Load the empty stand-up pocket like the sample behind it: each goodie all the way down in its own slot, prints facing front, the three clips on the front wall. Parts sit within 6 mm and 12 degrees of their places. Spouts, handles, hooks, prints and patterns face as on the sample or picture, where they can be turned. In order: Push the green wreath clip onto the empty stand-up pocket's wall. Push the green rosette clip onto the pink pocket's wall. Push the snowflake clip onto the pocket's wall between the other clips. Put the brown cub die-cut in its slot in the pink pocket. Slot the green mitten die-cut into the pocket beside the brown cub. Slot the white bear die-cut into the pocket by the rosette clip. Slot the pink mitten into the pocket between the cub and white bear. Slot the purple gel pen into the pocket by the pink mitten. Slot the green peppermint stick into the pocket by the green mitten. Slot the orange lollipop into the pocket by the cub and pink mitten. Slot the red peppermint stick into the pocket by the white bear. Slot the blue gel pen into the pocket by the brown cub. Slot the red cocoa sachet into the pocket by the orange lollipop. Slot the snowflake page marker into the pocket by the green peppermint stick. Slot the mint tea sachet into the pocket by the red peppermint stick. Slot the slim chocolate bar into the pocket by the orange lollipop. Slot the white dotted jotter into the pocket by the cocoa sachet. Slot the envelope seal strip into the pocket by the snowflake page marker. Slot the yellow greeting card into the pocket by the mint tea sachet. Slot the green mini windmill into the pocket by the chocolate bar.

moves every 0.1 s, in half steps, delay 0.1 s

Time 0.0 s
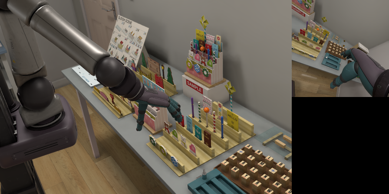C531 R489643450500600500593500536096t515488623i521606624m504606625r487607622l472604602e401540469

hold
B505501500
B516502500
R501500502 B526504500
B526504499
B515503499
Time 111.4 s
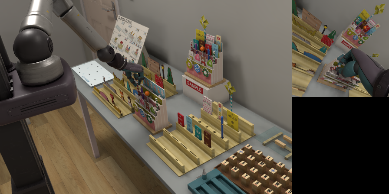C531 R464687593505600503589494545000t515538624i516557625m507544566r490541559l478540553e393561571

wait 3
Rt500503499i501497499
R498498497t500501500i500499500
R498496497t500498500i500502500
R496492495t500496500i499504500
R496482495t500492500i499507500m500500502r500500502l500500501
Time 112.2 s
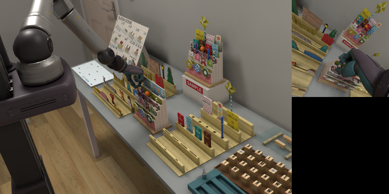C531 R464689593506600503589494545000t515537625i516558626m507544566r490541559l478540553e393564572

R495470491t500496500i499503500l500500502
R505460474t500494500i499505500m500500502r500500503l500500503
R520454451t500497500m500500502r500501503l500500503
R545452427500500503500m500500502r500500503
R564452410i500501500m500500502l500500502
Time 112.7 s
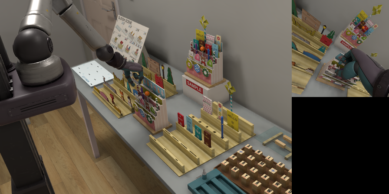C531 R465683590506600503589494545010t515529624i515564625m507544569r490541562l478540556e395557570

R582458401500500503500m500500502r500500502
R588464399500500503500m500500502r500500502
R596474402m499500502r500499501l501499501e625464449
R600480407500500503500m499500502r500499501e623474443
R604490409m500500502
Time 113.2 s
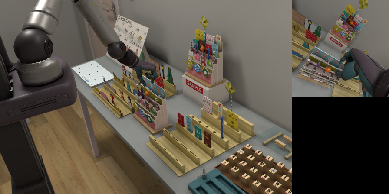C531 R481675571504600502589496545011t515529624i515566625m507544572r490541566l478540559e420545561

R609496413498500501500
R611502414
R612508416m500500501
R610514417
R610520417
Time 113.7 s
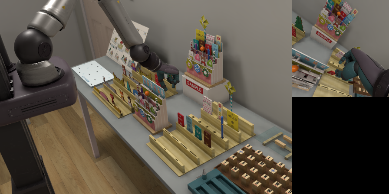C531 R504675553503600501589497545011t515529624i515566625m507544574r490540566l479539559e445544548

R609524418e596534421
R608526417e589540419
R605528414502500499500e582544416
R602530413
R598532411503500498500
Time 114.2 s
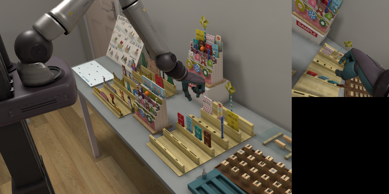C531 R528680536503600501589497545011t515529624i515566625m507544574r490540566l479539559e465551531

R592530413
R578528422
R563524434
R543518454e525536463
R527514469500502497500e515528481
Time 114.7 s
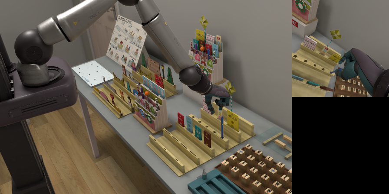C531 R547687519503600503589496545011t515529624i515566625m507544574r490540566l479539559e478560512

R513508485e506516495
R504504492e503510498
Re500502500
hold
hold
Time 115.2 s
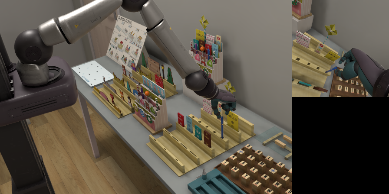C531 R550689515504600503590495544011t515529624i515566625m507544574r490540566l479539559e480564509

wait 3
R498498501
hold
hold
R496514501500498500500
R494528499
R494532499
R499524498t500505500i500495500
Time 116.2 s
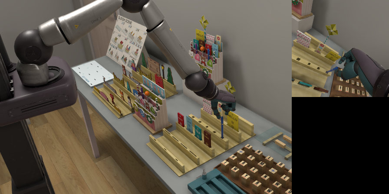C531 R550690516504600503589495545011t515529624i515566625m507544574r490540566l479539559e480565510

R499512498
R499506498t500505500i500495500
Rt500505500i501494500
Rt500504500i501495500
Rt500505500i501494500
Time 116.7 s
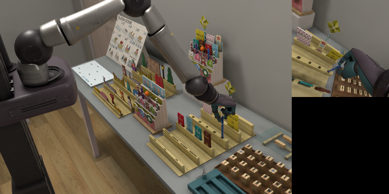C531 R550694516504600503589495545002t515534625i516560626m506544574r490540566l479539559e481568510

R497496500t500501499i500498499
R497488500t501505498i501494498m500500498r500500498l500500499
R497474500t501506498m500500497r500500497l500500497
R499454498i501494498m500500497
R494436499m500500497r500500497l501500498
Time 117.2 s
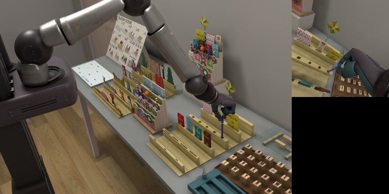C531 R550693516504600503589495545000t515536624i516557626m506544573r490540565l479539558e480567510

R473426514502500499500m500500497r500500497l501501498
R446422532t500506498m500500497e460422533
R420424550e446418557
R405430561502500499500m500500497r500501498l500501499e436420567
R397436567
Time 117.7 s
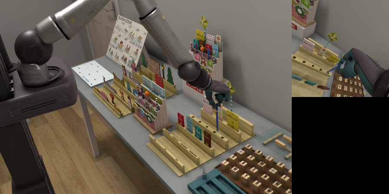C531 R544678520505600503589494545000t515536624i516556625m507544568r490540561l479540555e474553514

R395440566
R395442566500500500500
R394444569
R394448569
R393450570500500500500
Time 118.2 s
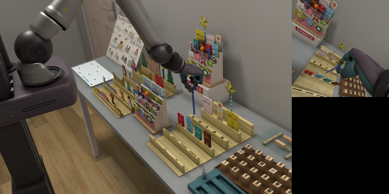C531 R522665534506600504589493545000t515536624i516556625m507544566r491541559l479541554e458537527

R393452570
R394456572
R394460575
R394468575t502506499r499501499e389472546
R396486575500500503500e391488552
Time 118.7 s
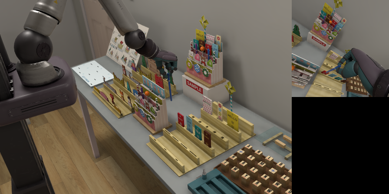C531 R500655550506600504589493545000t515536624i516556625m507544566r491541559l479541554e436526537

R403506570
R426532555
R451550535498500501500
R475552517
R489540506
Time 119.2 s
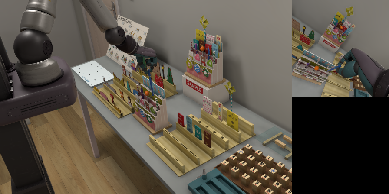C531 R481658563505600503589494544000t515536625i516556625m507544566r490542559l479541554e418528549

R496522501
hold
hold
hold
hold
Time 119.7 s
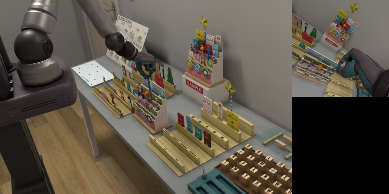C531 R480663565505600503589495545000t515536625i516556625m507544566r490542559l479541554e418533553

hold
R499498496
R501498494
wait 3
R499500498498500504500
R497502500496500508500
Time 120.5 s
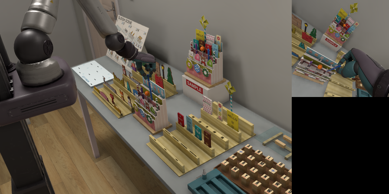C531 R480663564505600503589495545000t515536625i516556625m507544566r490542559l479541554e419533553

R499504498
R499510498
R500520500
R503530500
R507534502
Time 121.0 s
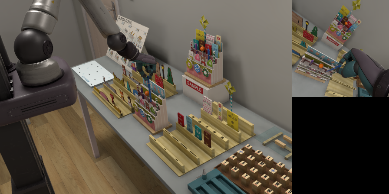C531 R480666565501600501589499545000t515536625i516556625m507544566r490542559l479541554e421533553

R508532501
R506526501
R502522499
R499514498
hold
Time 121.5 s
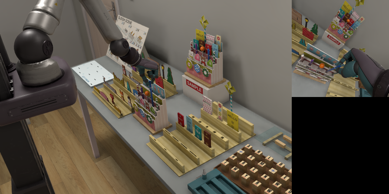C531 R481672565501600501589499545000t515536625i516556625m507544566r490542559l479541554e424540556

hold
Rt501507498i500496499
hold
hold
R498528497
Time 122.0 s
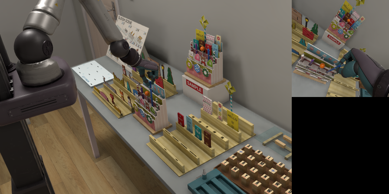C531 R482672566501600501589499545000t516537624i516557626m507544566r490542559l479541554e424540557

R496556495
R495580494
R496582495e513584540
R498564497i501494498e509568531
R498544497e502548522
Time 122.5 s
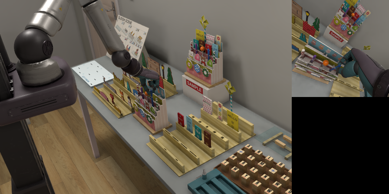C531 R481685565501600501589499545000t516537624i516557626m507544566r490542559l479541554e427551562

R498520497
hold
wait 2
Rt500503499i500497499
R498498497t500501500i500499500
R496494495t500498500i500502500
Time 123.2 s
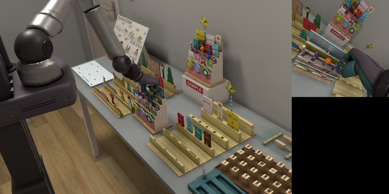C531 R481689565501600501589499545000t515536625i516557626m507544566r490542559l479541554e427557565

R495490496t500496500i499504500
R495480496t500493500i499507500m500500502r500500502l500499501
R495472491t500498500i500503500l500498502
R502466473498500501500t500498500i500502500m500501504r500500503l500499504
R512468450498500504500r500500503l501499504
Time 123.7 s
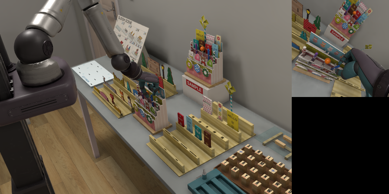C531 R480686564501600501589499545007t515531625i515563626m507544568r490541561l478540555e426555564

R537480431m500500502
R563498418498500504500m500500502r500500502
R585522427r500500502l500500501
R598542444m499500502e599546461
R599558464503500498500r500499501
